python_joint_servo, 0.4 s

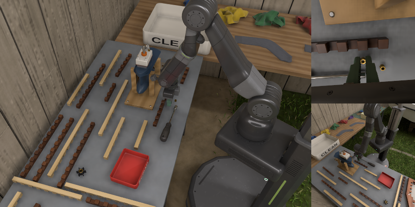R joints -17 50 104 0 26 -6, 472 58 23, 0 0 -100, 41 -91 0, 9. Torso joints 439. Base. Camera -104 866 1115, 43 -52 -74, -77 -64 0
arm.servo_j([-0.299, 0.876, 1.817, -0.009, 0.447, -0.112])
arm.gripper.move(0.009)
torso.move(0.439)
base.move(0.000, 0.000, 0.000)

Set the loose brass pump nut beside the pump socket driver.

arm.servo_j([-0.298, 0.897, 1.814, -0.010, 0.430, -0.113])
arm.gripper.move(0.024)
